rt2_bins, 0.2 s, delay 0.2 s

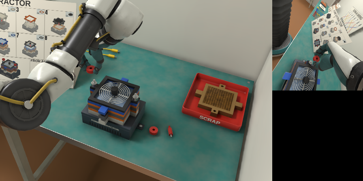R 448 -378 188, 0 1 -100, 16 99 1, 19, tips 15 30 124, 24 64 125, 5 65 125, -10 43 56, -22 42 51. Base. Camera -126 -735 733, 68 25 -69, 39 -92 6

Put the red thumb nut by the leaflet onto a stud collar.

0 128 128 124 128 128 128 244 128 128 128 128 128 128 128 128 128 128 128 128 128 128 128 128 128 128
